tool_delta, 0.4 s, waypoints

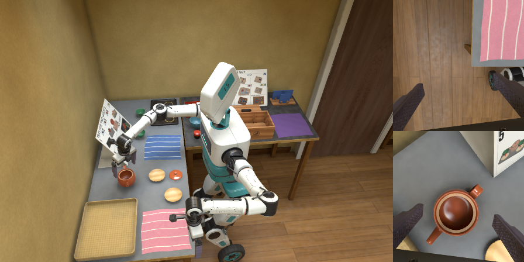R -425 1303 1169, -16 98 13, 62 0 78, 128. L -7 1206 656, 0 100 0, -25 0 97, 128. Base. Camera 2227, 0 65 76, 100 0 0

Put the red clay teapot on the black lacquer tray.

R481496596501501499500 L500500500 B500500500
